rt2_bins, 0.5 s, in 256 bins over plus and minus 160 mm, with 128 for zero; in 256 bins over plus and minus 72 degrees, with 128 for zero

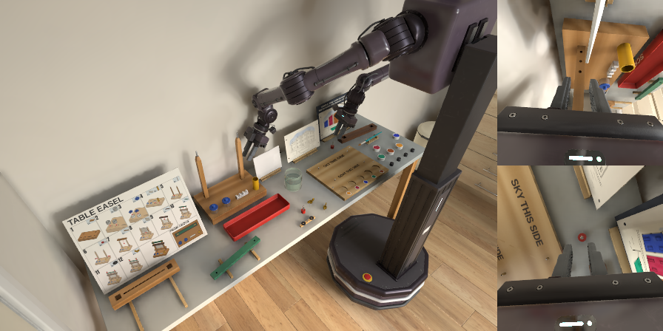R 373 22 842, 8 33 -94, 97 -25 0, 23. L 457 519 912, 0 58 -81, -100 0 0, 28. Base. Camera -460 1079 1797, 64 -39 -66, -57 -82 -7

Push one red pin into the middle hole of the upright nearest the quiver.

0 133 135 104 128 127 127 201 128 128 128 128 128 128 189 128 128 128
